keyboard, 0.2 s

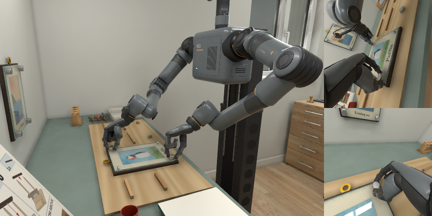R -220 385 868, -5 92 -39, -92 11 38, 6, tips 15 31 123, 25 63 124, 6 44 64, -13 41 57. L 43 381 784, -19 92 -35, 96 10 -25, 6, tips 16 -31 123, 25 -64 124, 6 -44 65, -13 -41 58. Base. Camera 425, 0 23 97, 100 0 0

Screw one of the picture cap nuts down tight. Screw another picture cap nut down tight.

R> a1 r2 i3 q9 x1 thumb -3 -9 2 index 1 8 2 middle 0 0 1 ring 0 -1 0 L> r1 i3 q9 l1 x1 thumb -2 9 2 index 0 -8 2 middle 0 0 2 ring 0 1 1
